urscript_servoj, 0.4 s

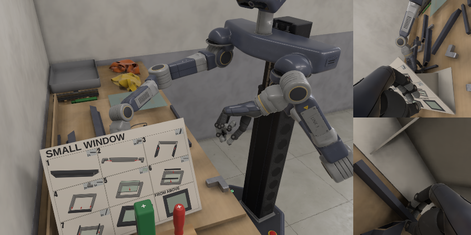R joints -2 80 -84 32 102 -48 -66, 686 70 36, 34 -4 -94, 12 99 0, 6, tips 15 37 124, 24 58 125, 6 58 125, -10 40 63, -21 39 57. L joints 80 70 -39 116 99 -93 -38, 399 299 259, 42 7 -90, -46 87 -15, 5, tips 15 -37 125, 24 -57 125, 6 -57 125, -10 -41 66, -21 -39 59. Torso joints 555. Base. Camera 844 847 749, -39 -76 -51, -89 46 -1
servoj([-0.0325, 1.3955, -1.4645, 0.5570, 1.7742, -0.8356, -1.1445]) # right
rq_move(239) # right
set_thumb([0.015, 0.037, 0.124]) # right
set_index([0.024, 0.058, 0.125]) # right
set_middle([0.006, 0.058, 0.125]) # right
set_ring([-0.010, 0.040, 0.063]) # right
set_little([-0.021, 0.039, 0.057]) # right
servoj([1.3951, 1.2134, -0.6872, 2.0171, 1.7192, -1.6280, -0.6680]) # left
rq_move(243) # left
set_thumb([0.015, -0.037, 0.125]) # left
set_index([0.024, -0.057, 0.125]) # left
set_middle([0.006, -0.057, 0.125]) # left
set_ring([-0.010, -0.041, 0.066]) # left
set_little([-0.021, -0.039, 0.059]) # left
set_torso([0.555])
set_base([0.000, 0.000, 0.0000])

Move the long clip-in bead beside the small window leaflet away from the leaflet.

servoj([-0.0284, 1.4075, -1.4645, 0.5670, 1.7669, -0.8470, -1.1299]) # right
rq_move(255) # right
set_thumb([0.017, 0.057, 0.116]) # right
set_index([0.022, 0.046, 0.121]) # right
set_middle([0.005, 0.047, 0.121]) # right
set_ring([-0.010, 0.040, 0.059]) # right
set_little([-0.021, 0.039, 0.054]) # right
rq_move(241) # left
set_thumb([0.015, -0.036, 0.125]) # left
set_index([0.024, -0.056, 0.125]) # left
set_middle([0.006, -0.056, 0.124]) # left
set_little([-0.021, -0.040, 0.059]) # left
